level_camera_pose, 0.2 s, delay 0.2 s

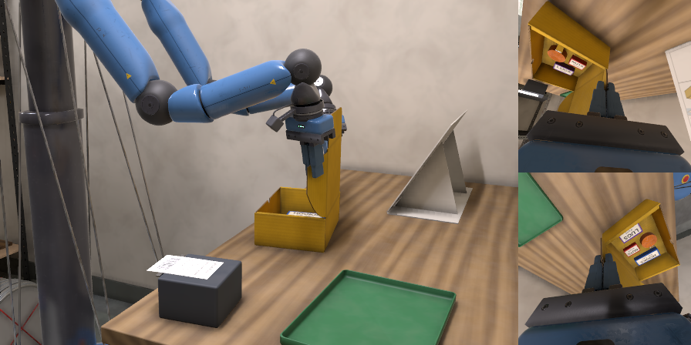R 122 256 1123, 15 98 14, -71 1 70, 6. L 205 290 1432, 13 80 -58, 97 0 22, 6. Base. Camera 454, 0 23 97, 100 -1 0
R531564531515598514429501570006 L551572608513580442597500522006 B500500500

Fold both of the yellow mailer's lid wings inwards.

R529564533519598510453500588000 L547572606530580449587500549000
